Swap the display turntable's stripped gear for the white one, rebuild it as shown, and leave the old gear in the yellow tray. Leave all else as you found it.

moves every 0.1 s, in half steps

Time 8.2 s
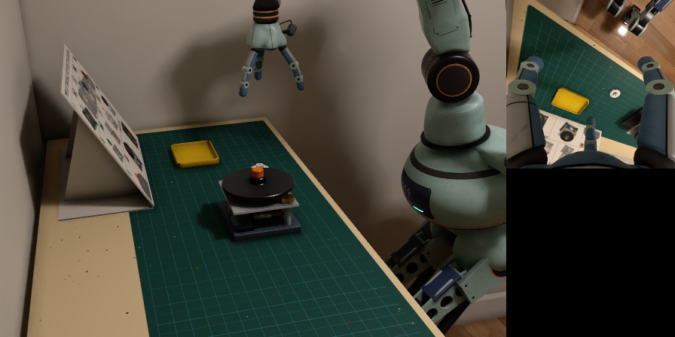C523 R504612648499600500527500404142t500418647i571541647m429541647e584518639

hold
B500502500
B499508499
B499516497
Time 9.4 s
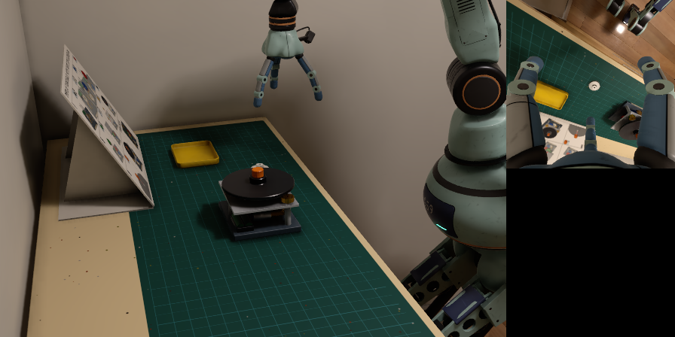C523 R512612626499600500524500403142t500418647i571541647m429541647e593518616

B499508498
hold
hold
hold
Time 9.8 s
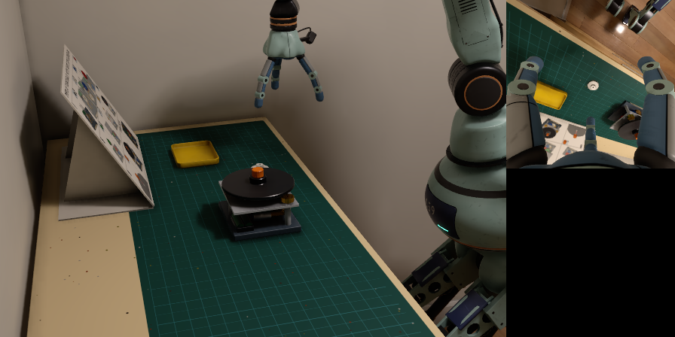C523 R513612626499600500523500403142t500418647i571541647m429541647e593518614

hold
hold
R497490482500502500500t500512500i490494500m510494500
R490482458500504500500
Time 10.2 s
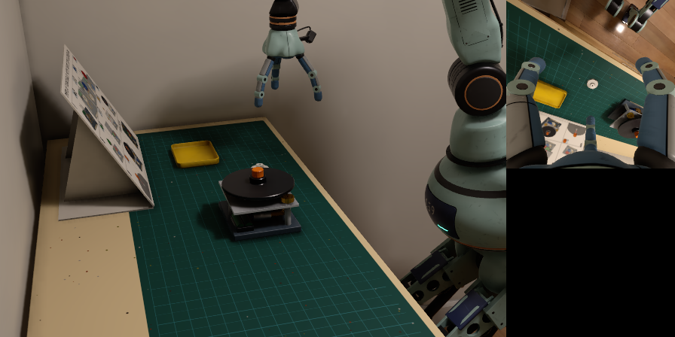C523 R512611623499600500522500403134t500425647i565537647m435537647e594518614

R486482429500506500500t500511499i491495499m509495499
R483486411500508500500t500507499i491495499m509495499
R480490398500510500500t500506500i490495500m510495500
R480492395498510499500t500505500i490494500m510494500
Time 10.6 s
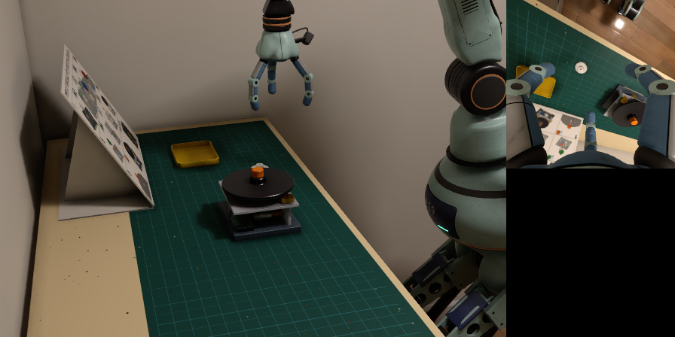C523 R508608603499600501516501401109t500435647i553531647m447531647e591519612

R478496394498510499500t500506500i489494500m511494500
R478498394498512499500t500507500i490494500m510494500
R478500394499512502500t500508500i490494500m510494500
R478502391499512502500t500508500i490494500m510494500
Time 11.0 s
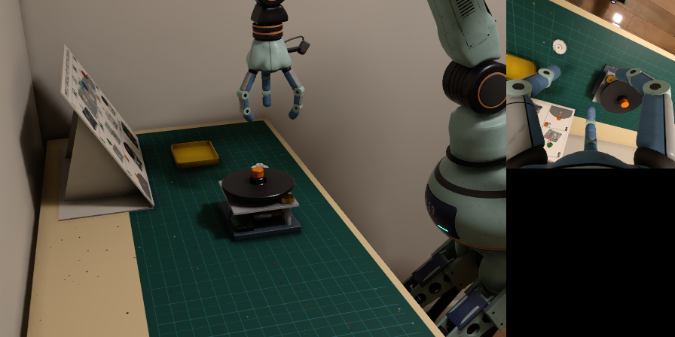C523 R503607580500600501507501400085t500444647i541524647m459524647e584522607

R478504394497510500500t500509500i490494500m510494500
R480506395497510500500t500509500i490494500m510494500
R480510398497510500500t500510500i490494500m510494500
R480514404500508500500t500512500i489494500m511494500
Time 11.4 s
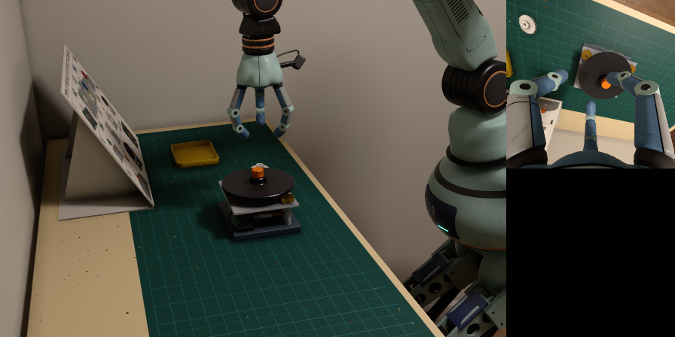C523 R498609558500600500500500400059t500456647i530517647m470517647e575528598

R484518428500506500500t500512500i490494500m510494500
R489520450497504500500t500512500i495497500m505497500
R496512476t500512500i496498500m504498500
R499504492t500503500
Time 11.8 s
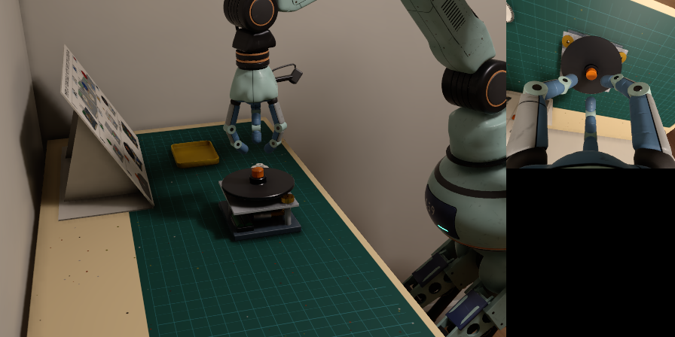C523 R496612548500600500497500400038t500471647i522513647m478513647e569533592

Rt500511496i483490492m517490492
Rt500505500i499499500m501499500
Rt500515495i484491492m516491492
Rt500500502i507504503m493504503
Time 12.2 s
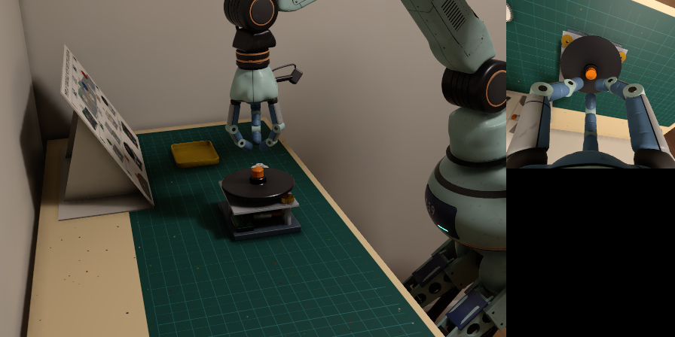C523 R496612548500600500497500400013t500482644i511506642m489506642e570533592

R499500502t500497502i507504503m493504503
hold
R500500503
hold
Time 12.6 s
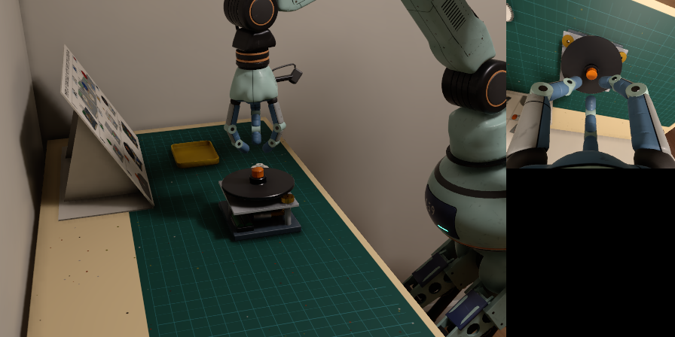C523 R496612549500600500497500400031t500476647i520512647m480512647e570533592

hold
hold
R500518497
R501538496
R501546496
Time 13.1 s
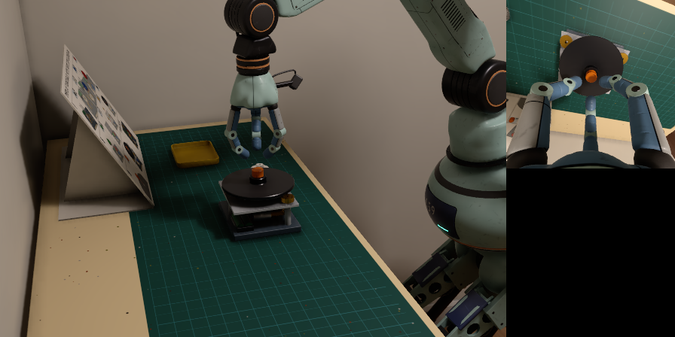C523 R496616548500600500497500400032t500476647i520512647m480512647e569534591

R500542497
R500532500
R500522500t500506500i495497500m505497500
R500514500
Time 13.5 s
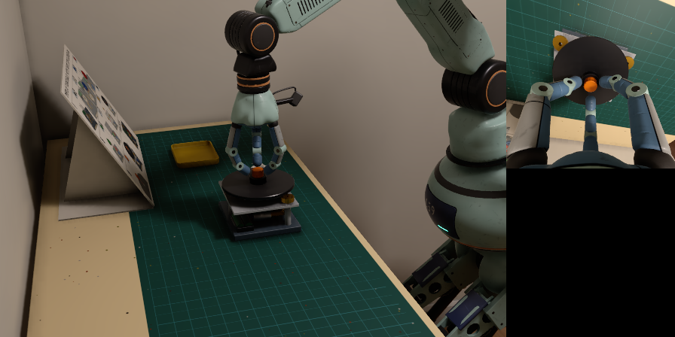C523 R496623548500600500497500400030t500477647i520511647m480512647e567535590

R500508500t500506500i495497500m505497500
R500504500t500506500i495497500m505497500
Rt500501500i495497500m505497500
Ri499500499m505497499
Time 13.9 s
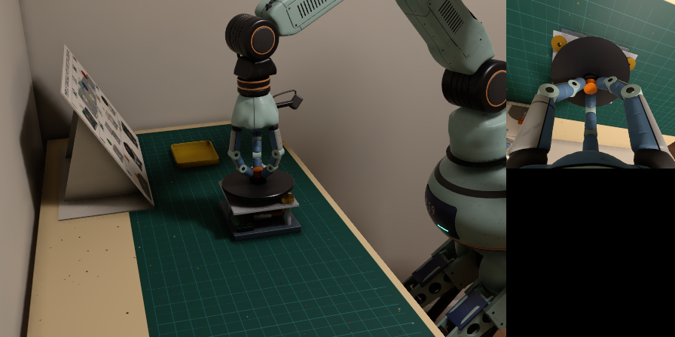C523 R496624548500600500497500400019t500482648i515509648m486508647e567535590

Rt500508496i491495495m508495495
Rt500521489i477486484m522488485
Rt500526486i472483480m527485480
Rt500524487
R500498500
R501496498
R501492498
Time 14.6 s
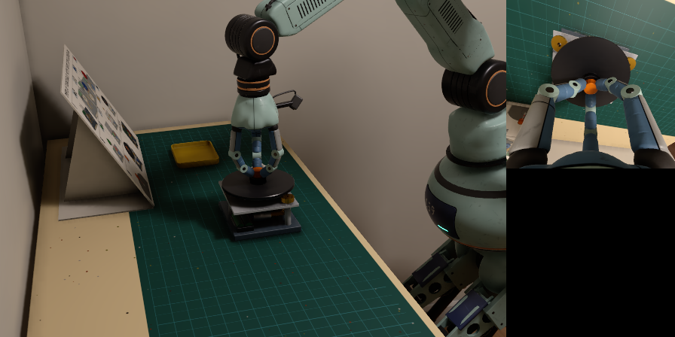C523 R496624548500600500497500400015t500484646i514509646m488507646e567535590

R500490500t500524486i472481479m527484479
R500488500t500527484i469479475m530483476
R500492500t500523487i474482480m525485481
R500492500
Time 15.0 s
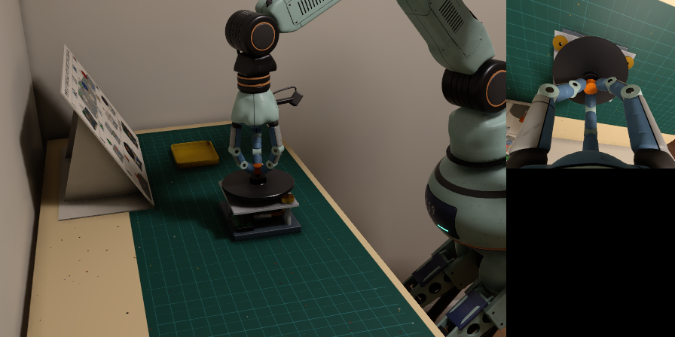C523 R496622548500600500497500400015t500484646i514509646m488507646e568535590

R500492500
R500490500
R500488500
hold
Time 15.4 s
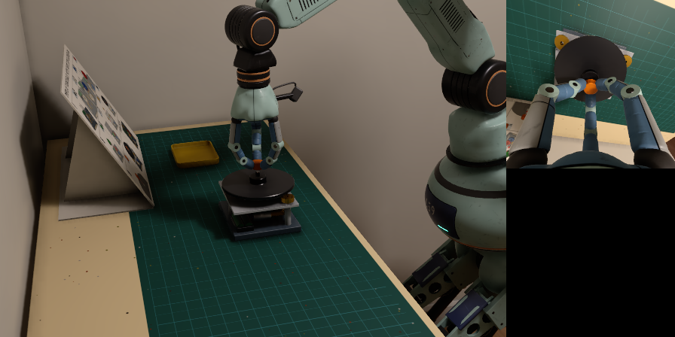C523 R496620548500600500497500400015t500484646i514509646m488507646e568535591

hold
hold
hold
R501492486502504501500i474481480m525486482
R503484468502508501500
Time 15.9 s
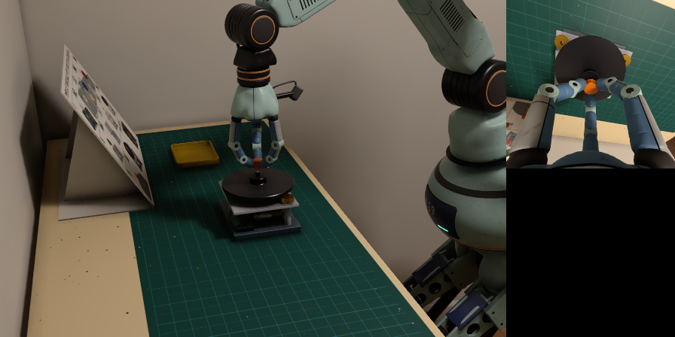C523 R496619547500600500496500400015t500484646i514509646m488507646e568535590

R503490440500514500500
R505504419500518500500
R503522407500522500500t500525485i472480478m526484480
R505538406500526500500t500524486i473481479m525485481
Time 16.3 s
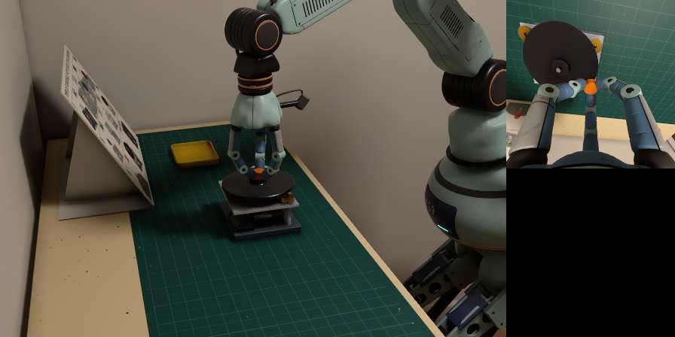C523 R497620531500600501483501401015t500484646i514508646m488507646e565541582

R506556414500528500500t500526485i471479477m528483479
R505570424499528502500t500529482i468478473m531482475
R503580443499524502500t500531480i465477469m533480471
R503582461499522502500t500531479
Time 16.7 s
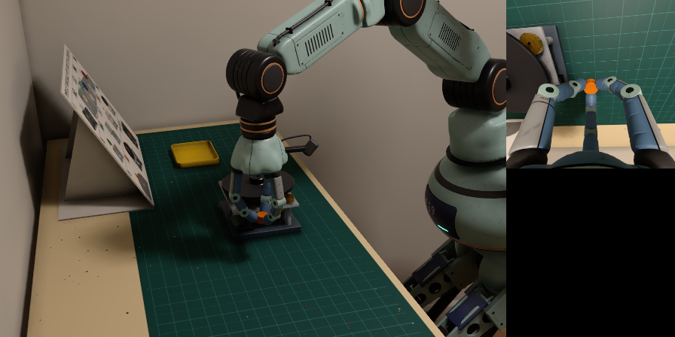C523 R498634514500600501463501407015t500484646i514508646m489507645e560553570

R501572480497516500500
R500556490497510500500
R500538497499506502500t500529482i467478472m530482475
R502524501t500523487i473481479m524485482
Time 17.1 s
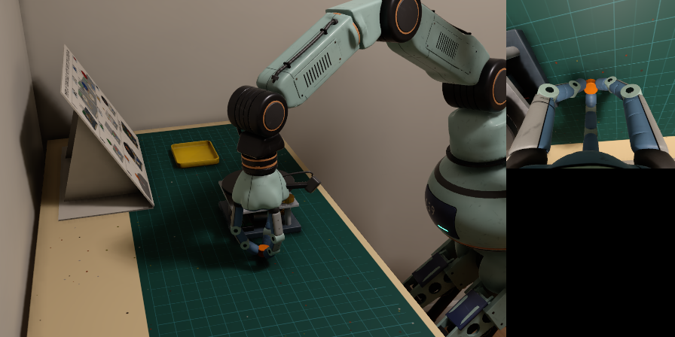C523 R498647511500600500455500411014t500484646i514508646m489507645e558558567

R502514501i474481480m523485483
R500508500t500518491i479485486m518488488
R500506500t500506497i492495496m507496496
Rt500499500i501501500m500501500
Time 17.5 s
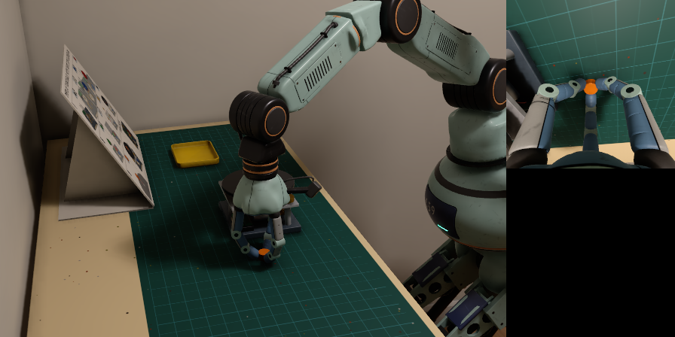C523 R498648511499600500455500411017t500483647i515508647m488508646e558559567

Rt500497500i502502500m498501500
Rt500496500i504502500m497502500
hold
Rt500497500m498501500
Rt500497500i503501501
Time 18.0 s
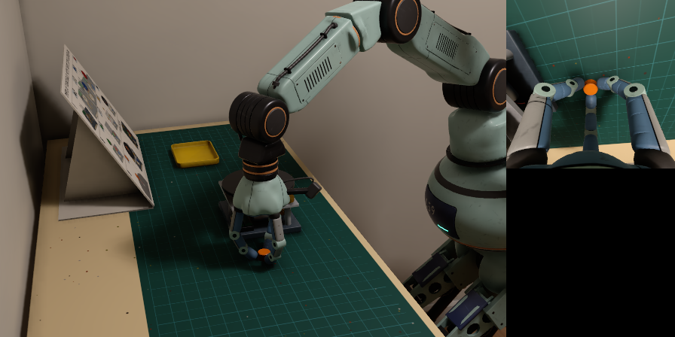C523 R498649511499600500455500411023t500479646i517510646m485509646e558559567

hold
Ri504502501
Rm499501500
Rt500499501
Ri504502502
R500500500
R500482500500504500500
R500456503500510500500t500493500i509505501m493503500
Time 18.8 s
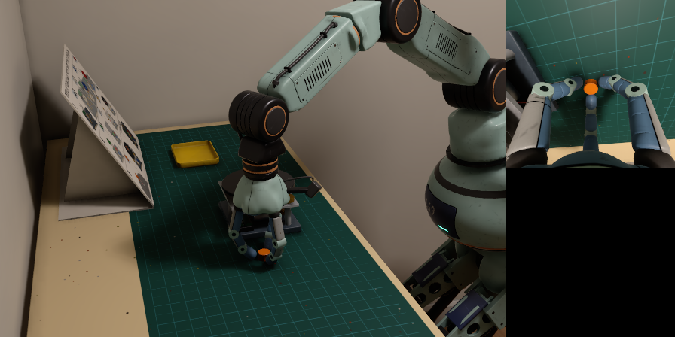C523 R498647511500600500454500411027t500478647i521512647m484510646e558558567

R499430514500528500500t500493500i506504500m491504501
R499414530500548500500i504502499
R498416550500562500500
R496422569501570498500m498501500
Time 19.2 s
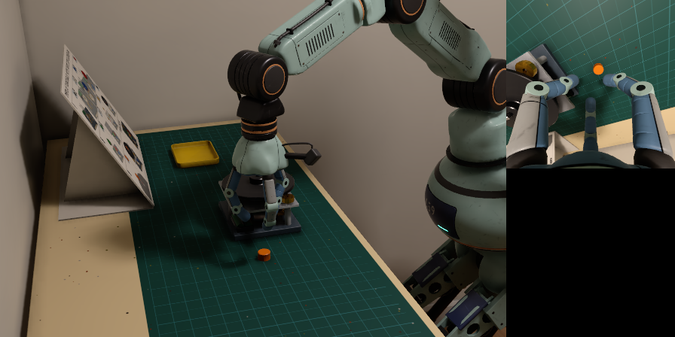C523 R498631517499600500428499431042t500471647i526515647m476514647e562549573

R494434583501574498500
R493446590500574500500i499500500
R495460594500568500500
R496476590501560498500
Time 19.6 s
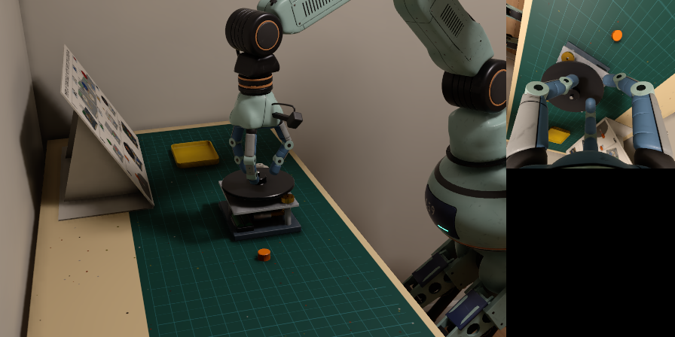C523 R497619537499600499402499478043t500471647i526515646m475514646e567538586

R496498569503546500500
R498514547503532500500
R499514523
R499504507500504500500
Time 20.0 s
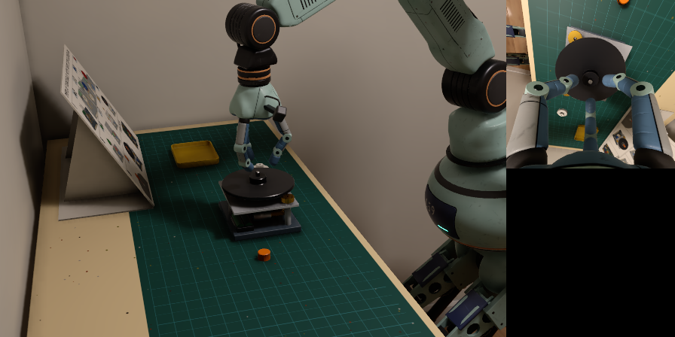C523 R496620548500600500400500503042t500471647i525515646m475514646e568534591

hold
hold
R500520500
R500538500
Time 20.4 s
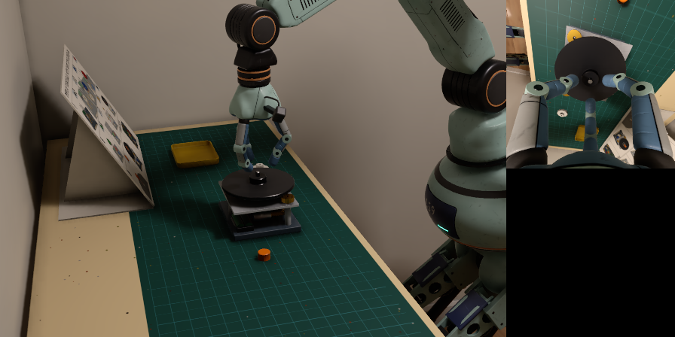C523 R496621548500600500400500504042t500471647i525515646m475514646e568535591

R500540500
R500528500500498500500t500505500i496498500m504498500
R500518500
R500512500t500505500i496498500m504498500
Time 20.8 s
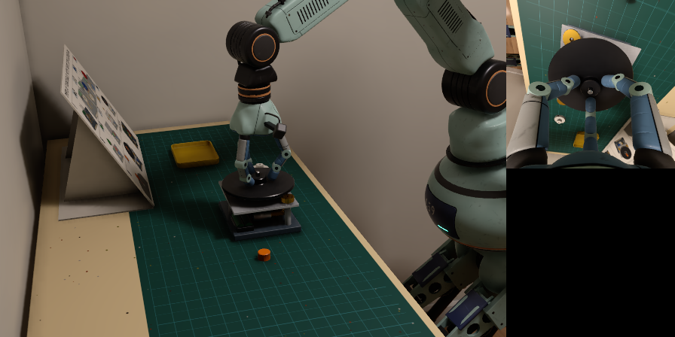C523 R496628548500600500400500503036t500474647i523513647m477513647e566536590

Rt500505500i496497500m504498500
Rt500505500i496498500m504498500
Rt500505500i496498500m504497500
Rt500500499i496498500m504497500
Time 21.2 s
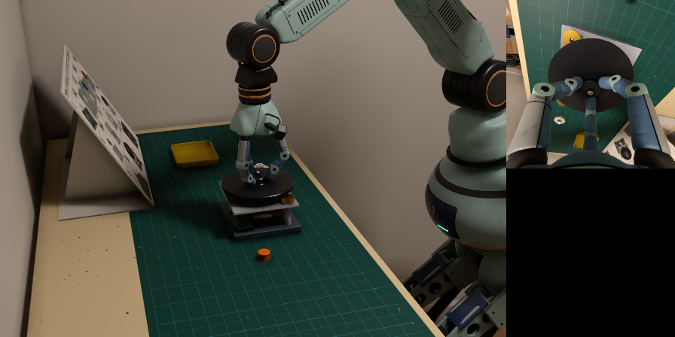C523 R496628548500600500400500503029t500478647i519512647m481512647e566536590

Rt500505498i495497498m505497498
Rt500513494i485491492m515491492
R500502500t500521490i476487485m524487485
R500488500t500523489i475486484m525486484
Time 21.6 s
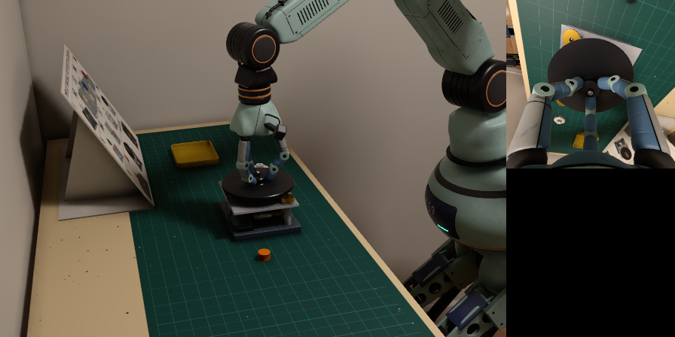C523 R496628548500600500400500503025t500479646i518510646m482511646e566536590

R498466499t500521489
R500438497500502500500m524485484
R501416496500504500500
R503406487500508500500
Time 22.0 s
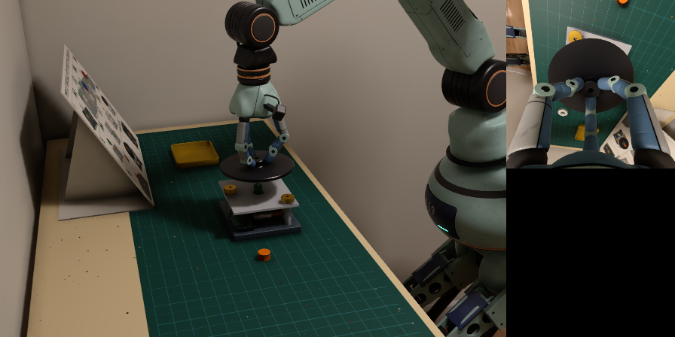C523 R496616548500600500400500504025t500480646i517511646m482511646e569534591

R509408476500510500500
R518422463500510500500
R522442451500510500500
R529466436500510500500
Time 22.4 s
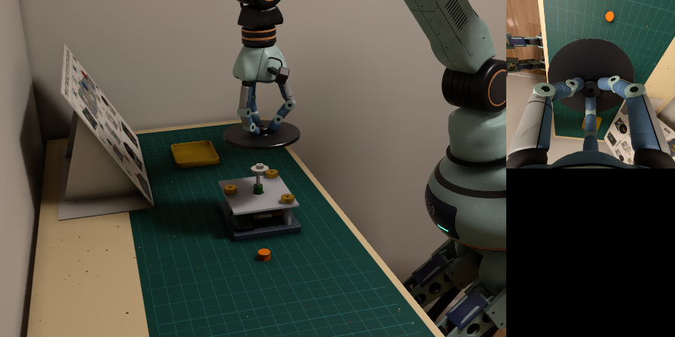C523 R500599540500600500401500512025t500480646i517511646m482511646e571533589

R535486423500510500500
R537508417500512500500
R538526412500512500500
R540542414500514500500
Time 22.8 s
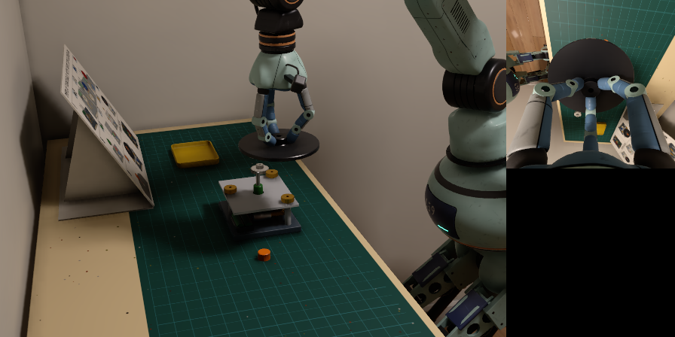C523 R507600522500600500402500520025t500480646i517511646m482511646e572537580

R539550418500514500500
R535556423500512500500
R534562427500512500500t500520490i476484485m525485484
R533566431497514500500
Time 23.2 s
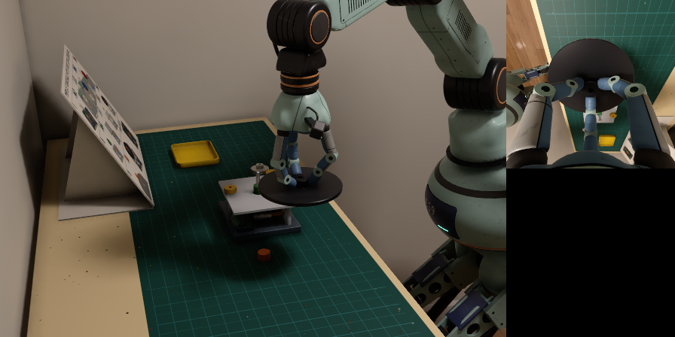C523 R515613505500600501405500530025t500480646i517511646m482511646e571544570

R532570433497514500500
R528576438500512500500
R527580442500512500500
R523580449497510500500
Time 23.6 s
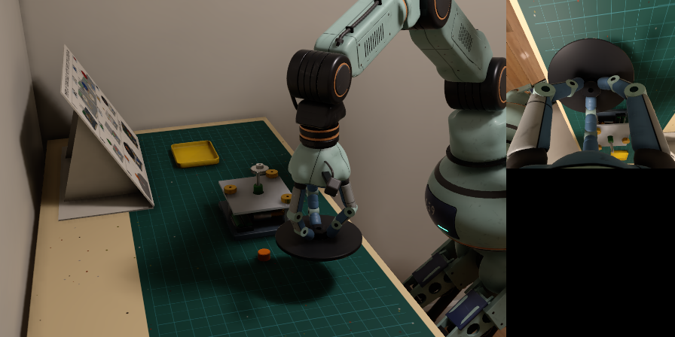C523 R521627492500600501408500539025t500480646i518510646m483511646e571553560

R519576461497508500500
R512566476500506500500
R506552487500506500500
R502534494
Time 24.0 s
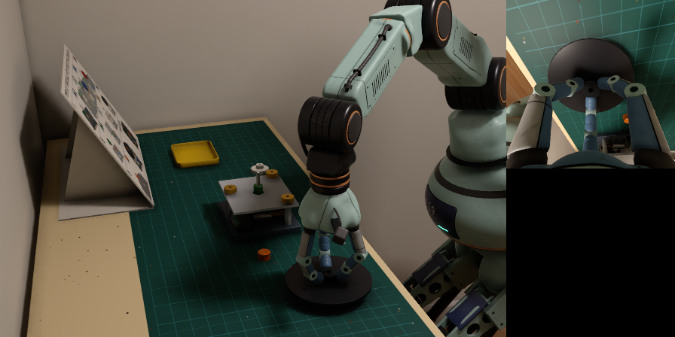C523 R524644484500600501411500545025t500480646i518510646m483511646e570560554

R502520501
R500514503
R500508500t500515493i481488489m519488489
Rt500505498i493496497m507496497
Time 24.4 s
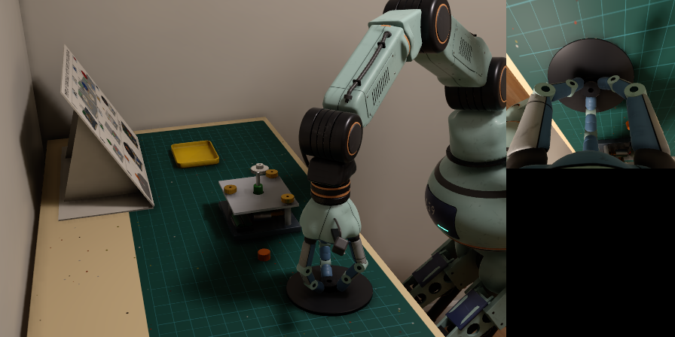C523 R524647484500600500411500545025t500480646i518510646m482511646e570561554

Rt500499500i501500500m499500500
Rt500497500i503502500m498501500
Rt500495500i504502500m496502500
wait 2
Ri503501500m498501500
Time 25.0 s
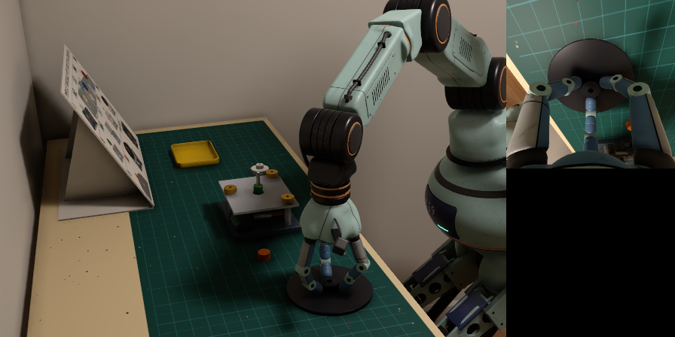C523 R524647484500600500411500545034t500475646i522512645m478513646e570561554

Rt500498500m498501500
Ri503501501
Ri502501501m498501500
hold
Rt500499501m499501500
R499500502500502500500m501500500
R499482504500508500500
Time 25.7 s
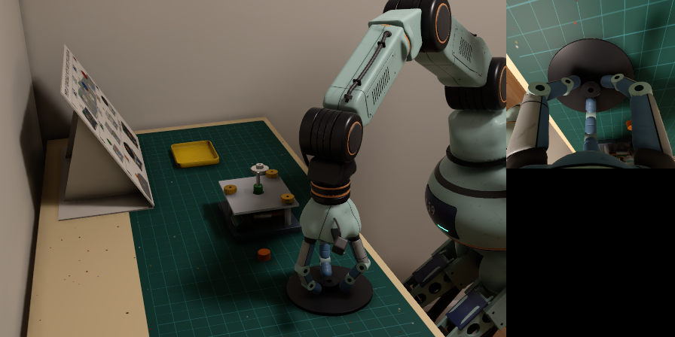C523 R524647484500600500411500546038t500473646i523513646m477514646e570561554

R495462512500520500500t500501501i500500501m502498501
R491444534500540500500t500508498i491495497m508495498
R483436556502560501500t500502500i498499500m501499501
R479436573502574501500
